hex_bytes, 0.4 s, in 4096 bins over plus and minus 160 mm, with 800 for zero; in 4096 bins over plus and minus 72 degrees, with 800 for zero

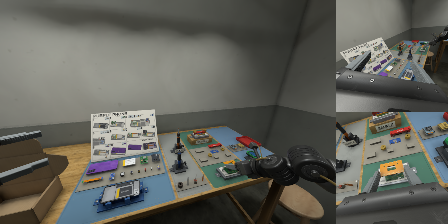R 341 438 463, -20 62 76, 97 0 25, 65. L -373 199 276, 64 7 77, 70 36 -62, 110. Base. Camera 509, 0 31 95, 100 0 0

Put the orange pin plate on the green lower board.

7C77FF81E7F5800809804800800800800800800000800800800
